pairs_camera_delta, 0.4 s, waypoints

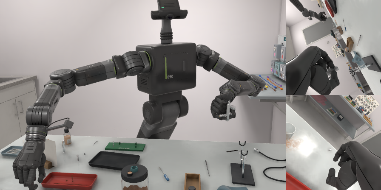R -321 280 795, 5 98 18, -3 18 -98, 10, tips 17 29 107, 18 64 108, 6 44 74, -10 40 66, -21 39 60. L 335 93 1023, 20 50 -84, 98 -9 18, 0, tips 18 -36 106, 19 -55 108, 7 -45 62, -11 -43 55, -23 -42 51. Base. Camera 502, -4 -97 -24

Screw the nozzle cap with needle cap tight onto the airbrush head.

R: position x=+0 y=+4 z=-7 rotation rx=+0.2 ry=+3.6 rz=+0.8 grip=+3 thumb thumb_x=+0 thumb_y=-2 thumb_z=+0 index index_x=-1 index_y=+2 index_z=+0 middle middle_x=+0 middle_y=+0 middle_z=+0 ring ring_x=+0 ring_y=+0 ring_z=+0 little little_x=+0 little_y=+0 little_z=+0 | L: position x=+0 y=+0 z=+0 rotation rx=+0.1 ry=+0.0 rz=+0.0 thumb thumb_x=+3 thumb_y=-20 thumb_z=-14 index index_x=+5 index_y=+19 index_z=-15 middle middle_x=+0 middle_y=+0 middle_z=-1 ring ring_x=+0 ring_y=+0 ring_z=+0 little little_x=+1 little_y=+0 little_z=-1
